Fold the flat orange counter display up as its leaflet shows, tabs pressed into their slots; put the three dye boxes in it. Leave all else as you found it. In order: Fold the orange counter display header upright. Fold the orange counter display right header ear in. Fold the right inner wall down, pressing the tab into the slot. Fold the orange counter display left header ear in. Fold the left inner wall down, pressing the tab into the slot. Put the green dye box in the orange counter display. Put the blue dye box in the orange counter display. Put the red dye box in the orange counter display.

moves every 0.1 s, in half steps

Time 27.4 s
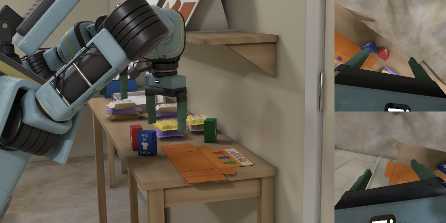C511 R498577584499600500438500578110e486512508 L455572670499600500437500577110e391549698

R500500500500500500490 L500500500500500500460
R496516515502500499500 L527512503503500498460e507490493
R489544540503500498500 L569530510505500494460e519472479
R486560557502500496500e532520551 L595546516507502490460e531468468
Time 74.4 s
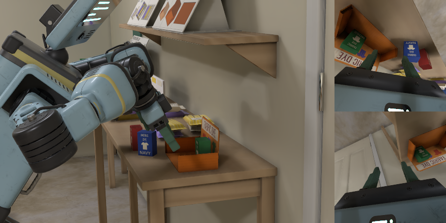C511 R502587578546585527482479596060e441563499 L489593643532588534424502565069e468544701

L452496549496464505500e485450533
L455498550496464505500e480444534
L456498549495466506500e477444536
L468498535496478505500e482462530
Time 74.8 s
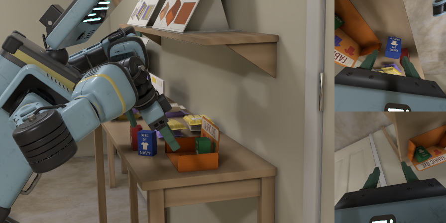C511 R502587578546585527482479596060e441563499 L480593654520590538410501544069e464532708

L486500518500490503500e493488515
hold
hold
hold
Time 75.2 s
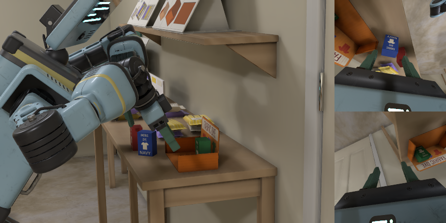C511 R502587578546585527482479596060e441563499 L479593655518591539409500542069e463531710

L503520505500500500505
L511542512
L513552518
L511552519
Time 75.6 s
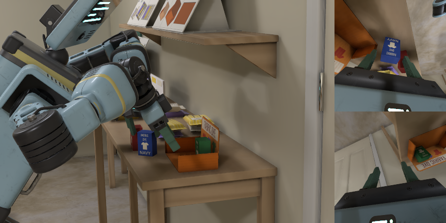C511 R502587578546585527482479596060e441563499 L481602658518591539409500542074e465535712

L507538517
L504524512
L502512506
hold
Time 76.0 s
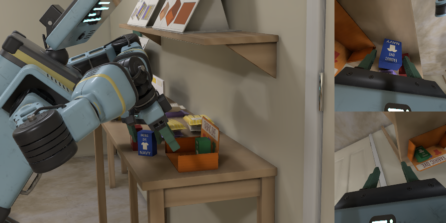C511 R502587578546585527482479596060e441563499 L481606660518591539409500542074e465539714

hold
L502500499500500500472
hold
hold
hold
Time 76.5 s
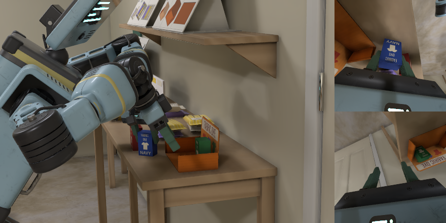C511 R502587578546585527482479596060e441563499 L482606660518591539409500542050e465539714

hold
hold
L500494500500502500494
L499466498
L500438497500504500500
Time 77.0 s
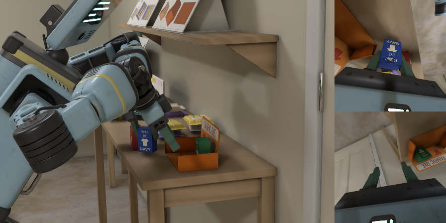C511 R502587579546585527482479596060e441563499 L482603660518591538410500543050e465537714

L512446482500516500500
L522470465500528500500
L529484462500534500500e499490478
L534488468500536500500
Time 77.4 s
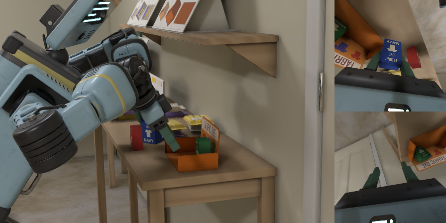C511 R502587578546585527482479596060e441563499 L487595653526591534421500561049e464533711

L537490476500536500500
L539490479500534500500
L544490483500534500500
L547492486499536498500
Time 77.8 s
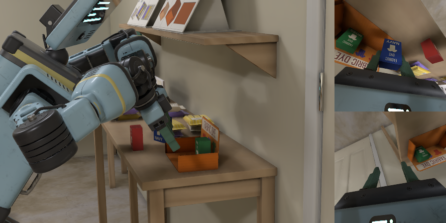C511 R502587578546585527482479596060e441563499 L495593649532591527437499578049e464534710

L551492493499534498500
L556492496500534500500
L560494501500534500500e501506512
L561496506500534500500e500508517
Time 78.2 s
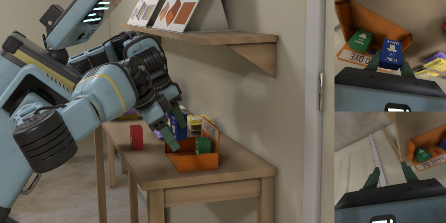C511 R502587578546585527482479596060e441563499 L509592649539591516463500593049e465536713

L564496511500534497500e501512519
L561496513499532498500e501512519
L539498509500520500500
L516500506500508500500
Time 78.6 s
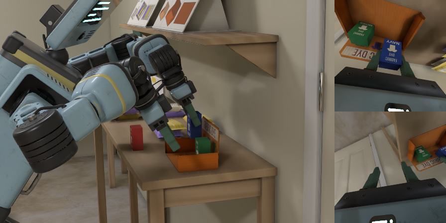C511 R502587579546585527482479596060e441563499 L519591651541591508481500598049e465538716

hold
L500498500
hold
hold
L500524500
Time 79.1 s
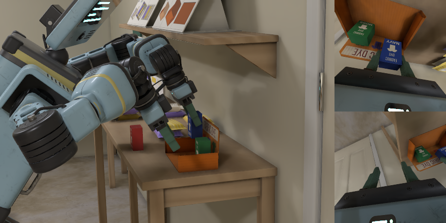C511 R502587578546585527482479596060e441563499 L519591651541591508481500598049e465539717

L500550500
L500560500
L500556500
L500542500
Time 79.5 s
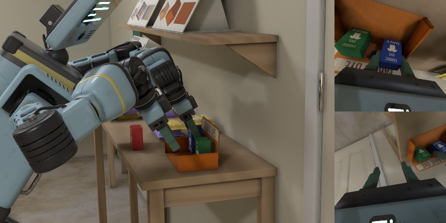C511 R502587578546585527482479596060e441563499 L519603651541591508481500598049e467545717

L500524500
L500510500
hold
hold
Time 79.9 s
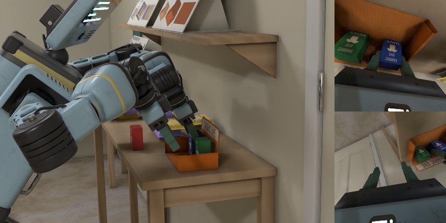C511 R502587578546585527482479596060e441563499 L519606651541591508481500598049e467547717

L500500500500500500519
hold
hold
hold
L497494500
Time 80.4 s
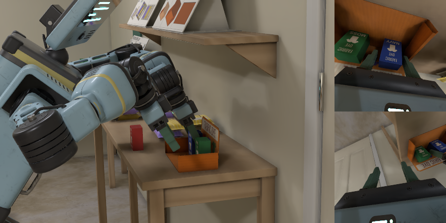C511 R502587578546585527482479596060e441563499 L519606651541591508481500598068e467547717

L488460497e493470500
L477426495
L466436497500500503500
L458468503499502506500
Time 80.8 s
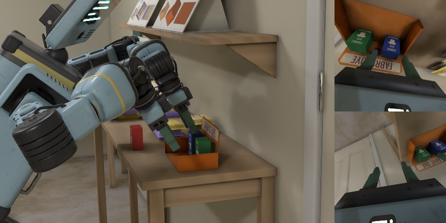C511 R502587578546585527482479596060e441562499 L515595650541591508481500598068e465540718

L452486515500502507500
L440492526499500508500
L430496536499500508500e481488548
L423496543498502511500e475486557
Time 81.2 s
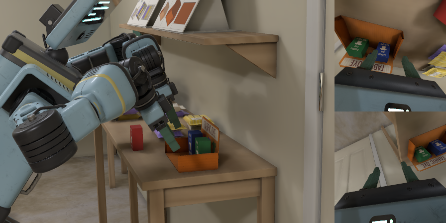C511 R502587578546585527482479596060e441563499 L502592655536593506482500598068e462538726

L420498550498502511500
L418498554499502508500
L418500557500500507500
L417500559500500507500
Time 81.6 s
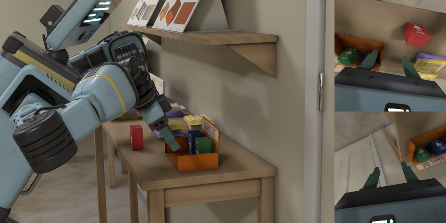C511 R502587579546585527482479596060e441563499 L484592667530595505483500599068e455537740

L422500559499500508500
L430500553500500507500e459498559
L456502534501500504500e471494535
L482502513
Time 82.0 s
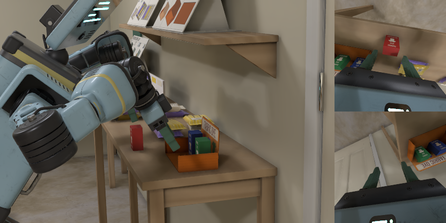C511 R502587579546585527482479596060e441563499 L469592677526596504484500599068e447536752

hold
L498500501
hold
L500500500
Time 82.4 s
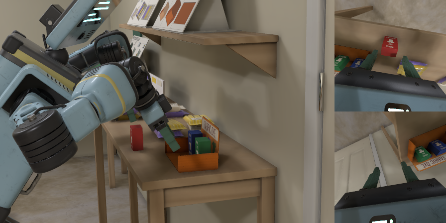C511 R502587578546585527482479596060e441563499 L469592678526596504484500599068e447536752

L502504499500500500505
L503524498500496500500
L505544497500492500500
L510554497498492501500
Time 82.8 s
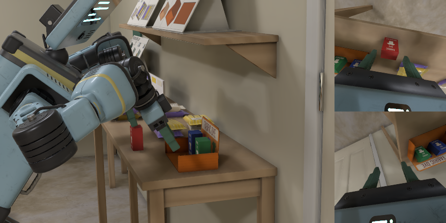C511 R502587578546585527482479596060e441563499 L469597677526596505481500598073e449539751

L513552501
L511540502500500500500
L506526501
L503512500
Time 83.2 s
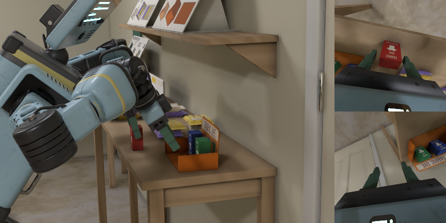C511 R502587579546585527482479596060e441563499 L472605678525597505479500598073e451544751

hold
hold
L500500500
L500500500500500500472
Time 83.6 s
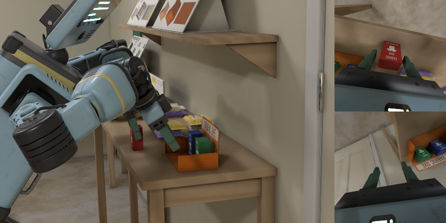C511 R502587578546585527482479596060e441563499 L472606678525597505479500598072e451545751

hold
hold
hold
L500494500
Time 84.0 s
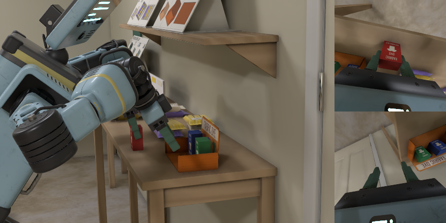C511 R502587578546585527482479596060e441563499 L472606678525597505479500598050e451545751

L502464499
L504434495500500500494e489460495
L516438478e501456474
L535458456
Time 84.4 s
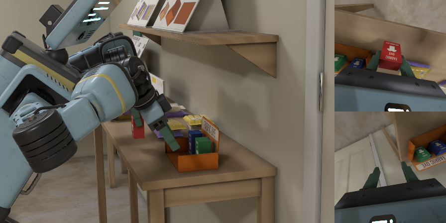C511 R502587579546585527482479596060e441563499 L474595674525597505479500598050e450538749

L552474435500502500500
L564482425
L566486421
L568488419
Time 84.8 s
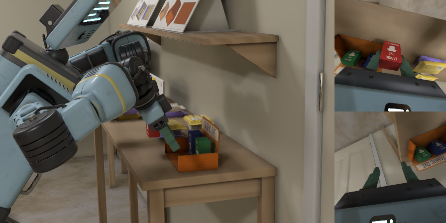C511 R502587578546585527482479596060e441562499 L488591658525597506480500598049e459536733

L568492419499502498500e530498412
L568496419e526502410
L566500421e521508413
L559504428e517510417
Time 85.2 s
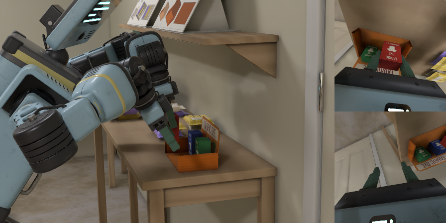C511 R502587578546585527482479596060e441563499 L501590642525597505481500598049e465537713

L539506455
L517502483
L505500497
hold
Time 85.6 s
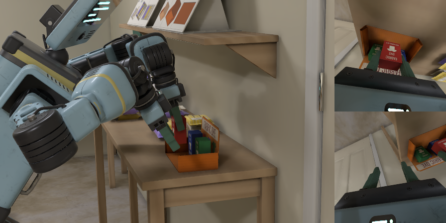C511 R502587579546585527482479596060e441563499 L506591636526597505481500598049e466538706

hold
L500526500
L501550502
L501558502
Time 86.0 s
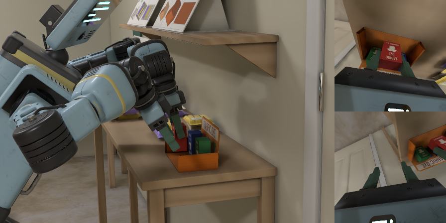C511 R502587578546585527482479596060e441563499 L506597636526597505481500598049e467541706

L501556502
L500542500
L500524500
hold
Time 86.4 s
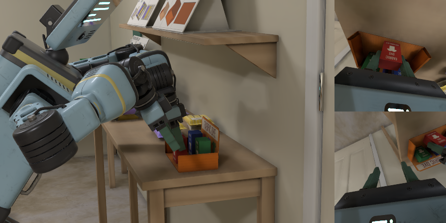C511 R502587578546585527482479596060e441563499 L506606636526597505481500598049e468546707

Le499494498
L500500500
hold
L498500501500500500516
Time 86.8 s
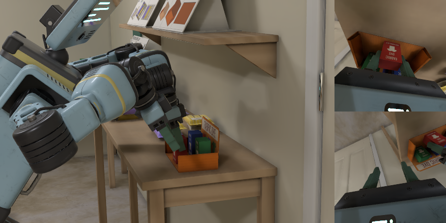C511 R502587578546585527482479596060e441563499 L506606636526597505481500598050e468546706

hold
L500500500
hold
L500494500
L494462499
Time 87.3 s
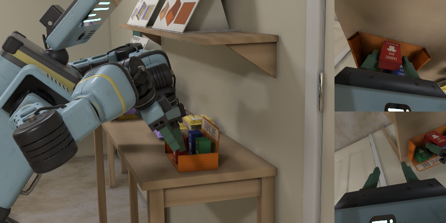C511 R502587578546585527482479596060e441563499 L506606636526597505481500598065e468546707

L486430498
L476426498
L466440500e487462507
L445452505e486462515
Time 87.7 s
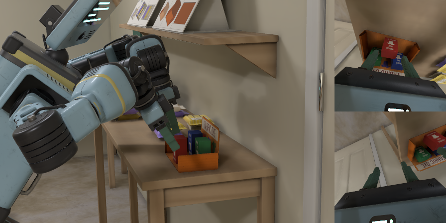C511 R502587578546585527482479596060e441563499 L502593636526596505481500598065e466538708

L428460510e486468522
L420474516e486472525
L420488516501500502500e488478524
L451494511
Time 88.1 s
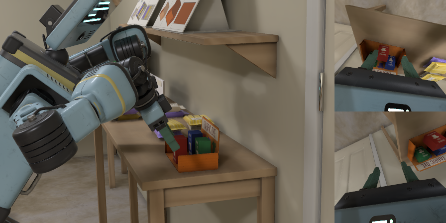C511 R502587579546585527482479596060e441563499 L485585639526596505481500598065e463531713

L484498504
hold
hold
hold
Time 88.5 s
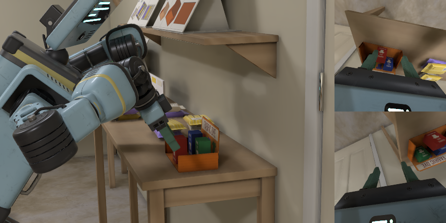C511 R502587578546585527482479596060e441563499 L482584639526597505481500598065e463531713

hold
hold
hold
hold
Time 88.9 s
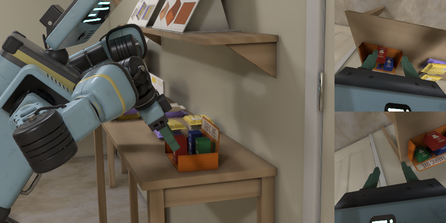C511 R502587578546585527482479596060e441563499 L482585639525597505481500598065e463531713

hold
hold
hold
hold
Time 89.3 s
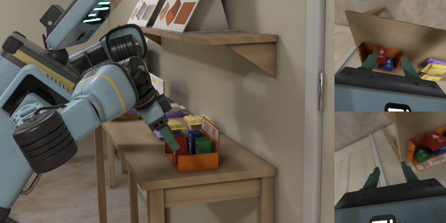C511 R502587578546585527482479596060e441563499 L482585639525597505481500598065e463531713

done
